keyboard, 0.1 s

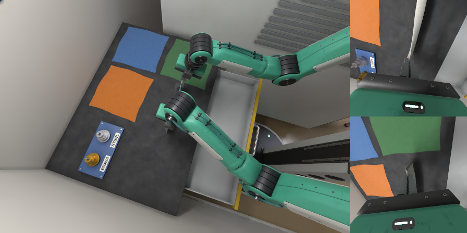R 42 650 379, -20 98 6, 93 21 -30, 3. L -24 651 180, -19 98 7, 93 20 -31, 3. Base. Camera 1606, 0 96 30, 100 0 0

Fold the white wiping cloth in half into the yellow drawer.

L> a1 r1
